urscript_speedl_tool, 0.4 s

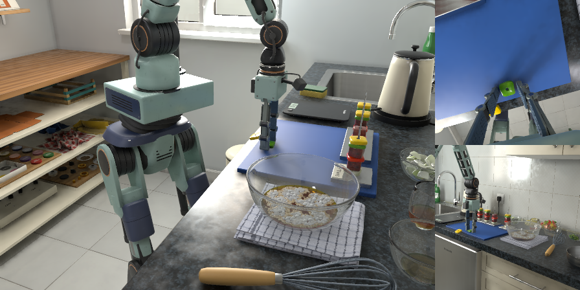R 141 408 955, 0 100 0, -42 0 -91, 48. Base. Camera 442, 0 41 91, 100 0 0

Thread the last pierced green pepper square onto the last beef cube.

speedl(in_tool([0.000, 0.000, 0.000, 0.00, 0.00, 0.01]), a=5)
rq_move(197)
set_base([0.000, 0.000, 0.000])
